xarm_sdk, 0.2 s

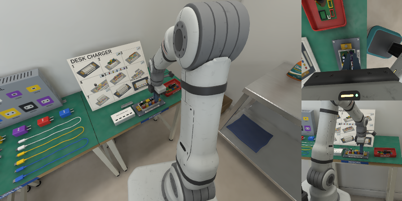R 497 26 849, -1 -1 -100, -92 -39 1, 6. Camera 1 137 1390, 66 -11 -74, -16 -99 0
arm.set_servo_cartesian([496.8, 25.5, 848.7, 179.5, -0.2, -67.3])
arm.set_gripper_position(47)

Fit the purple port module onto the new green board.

arm.set_servo_cartesian([496.1, 26.7, 845.5, 179.5, -0.2, -67.3])
arm.set_gripper_position(148)
